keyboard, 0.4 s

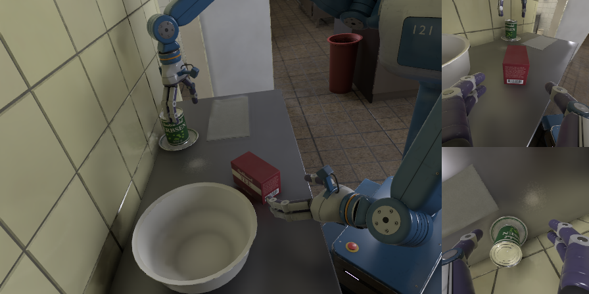R -175 400 799, 2 100 -4, -44 -2 -90, 110, tips 0 -64 145, 12 63 147, -12 63 147. L 88 479 480, -55 36 75, 81 0 59, 100, tips 0 59 145, 12 -58 147, -12 -58 147. Camera 1335, -9 57 82, 99 15 0

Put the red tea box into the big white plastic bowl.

R> d60 f9 s66 k8 e10 l9 L> d15 s17
